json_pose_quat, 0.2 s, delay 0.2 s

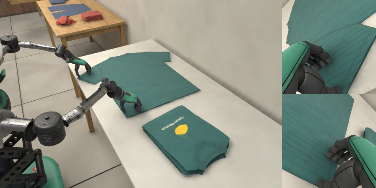R 699 -222 26, 1 0 -100, 100 -1 1, 47, tips 15 16 124, 21 78 126, 4 78 125, -12 79 122, -28 80 109. L 584 272 22, -1 1 -100, -100 0 1, 49, tips 15 -15 124, 21 -79 126, 4 -79 125, -12 -80 122, -27 -82 109. Base. Camera 357 -1044 793, 36 71 -60, 88 -47 -4
{"right": {"position": [0.699, -0.222, 0.026], "rotation": [0.002, 0.710, 0.705, 0.003], "gripper": 0.047, "thumb": [0.015, 0.016, 0.124], "index": [0.021, 0.078, 0.126], "middle": [0.004, 0.078, 0.125], "ring": [-0.012, 0.079, 0.122], "little": [-0.028, 0.080, 0.109]}, "left": {"position": [0.584, 0.272, 0.022], "rotation": [0.002, 0.707, -0.707, -0.006], "gripper": 0.049, "thumb": [0.015, -0.015, 0.124], "index": [0.021, -0.079, 0.126], "middle": [0.004, -0.079, 0.125], "ring": [-0.012, -0.080, 0.122], "little": [-0.027, -0.082, 0.109]}, "base": [0.000, 0.000, 0.000]}

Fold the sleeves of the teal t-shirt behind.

{"right": {"position": [0.699, -0.221, 0.021], "ring": [-0.012, 0.078, 0.122], "little": [-0.027, 0.081, 0.109]}, "left": {"position": [0.584, 0.273, 0.017], "thumb": [0.015, -0.014, 0.124], "index": [0.021, -0.080, 0.126], "middle": [0.004, -0.080, 0.125]}}
